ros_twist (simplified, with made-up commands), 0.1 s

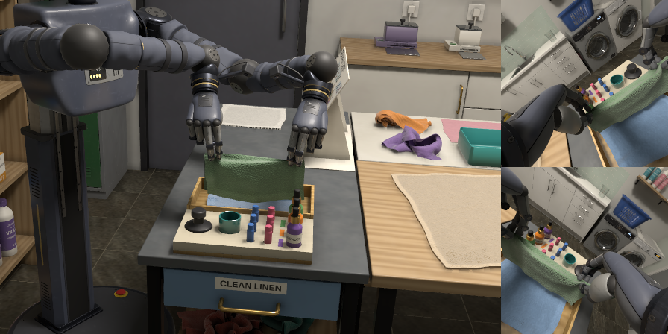R 541 -37 160, 12 1 -99, 61 -79 7, 2, tips 11 41 122, 24 55 124, 7 59 125, -10 42 56, -22 41 51. L 696 61 159, -6 -10 -99, -46 88 -6, 2, tips 21 -42 123, 24 -60 125, 6 -56 124, -10 -42 56, -22 -42 51. Base. Camera 1440 -1078 689, -56 74 -38, 78 62 4

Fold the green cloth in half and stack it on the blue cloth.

right_twist: {linear: {x: 0.007, y: -0.013, z: -0.045}, angular: {x: 0.00, y: 0.00, z: 0.00}}
right_gripper: {position: 0.000}
right_thumb: {thumb_x: 0.000, thumb_y: 0.000, thumb_z: 0.000}
right_index: {index_x: 0.000, index_y: 0.000, index_z: 0.000}
right_middle: {middle_x: 0.000, middle_y: 0.000, middle_z: 0.000}
right_ring: {ring_x: 0.000, ring_y: 0.000, ring_z: 0.000}
right_little: {little_x: 0.000, little_y: 0.000, little_z: 0.000}
left_twist: {linear: {x: 0.016, y: -0.017, z: -0.046}, angular: {x: -0.12, y: -0.09, z: 0.00}}
left_gripper: {position: 0.000}
left_thumb: {thumb_x: 0.000, thumb_y: 0.000, thumb_z: 0.000}
left_index: {index_x: 0.000, index_y: 0.000, index_z: 0.000}
left_middle: {middle_x: 0.000, middle_y: 0.000, middle_z: 0.000}
left_ring: {ring_x: 0.000, ring_y: 0.000, ring_z: 0.000}
left_little: {little_x: 0.000, little_y: 0.000, little_z: 0.000}
cmd_vel: {linear: {x: 0.000, y: 0.000}, angular: {z: 0.00}}
